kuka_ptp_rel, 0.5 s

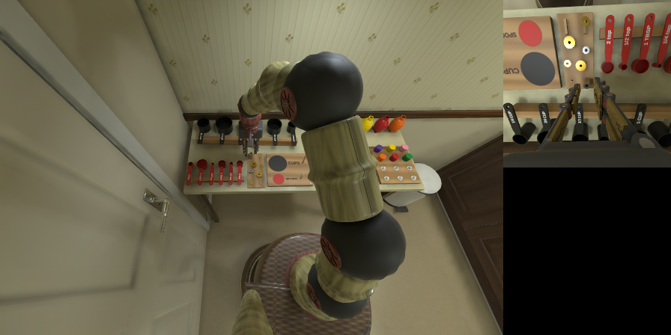R joints -26 20 28 93 0 39 19, 536 249 78, -1 -1 -100, -12 99 0, 29. Torso joints 255. Camera 40 201 866, 46 4 -89, 10 -100 0

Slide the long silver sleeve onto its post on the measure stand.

PTP_REL {A1 -0.03, A2 1.65, A3 1.31, A4 -0.22, A5 0.00, A6 -2.78, A7 0.03}
